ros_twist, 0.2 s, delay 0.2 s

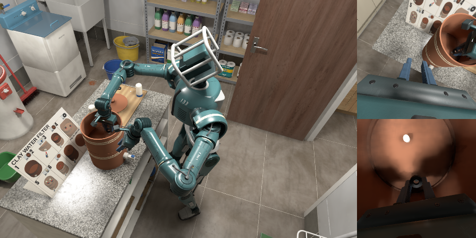R 508 -118 1005, -2 -4 -100, 82 -58 1, 29. L 464 137 1152, 54 -20 -82, -35 -94 0, 26. Base. Camera 460 878 2116, -24 -64 -73, -95 30 5

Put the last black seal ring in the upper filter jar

right_twist: {linear: {x: 0.001, y: 0.000, z: -0.040}, angular: {x: 0.00, y: 0.00, z: 0.00}}
right_gripper: {position: 0.020}
left_twist: {linear: {x: 0.000, y: 0.000, z: 0.000}, angular: {x: 0.00, y: 0.00, z: 0.00}}
left_gripper: {position: 0.026}
cmd_vel: {linear: {x: 0.000, y: 0.000}, angular: {z: 0.00}}
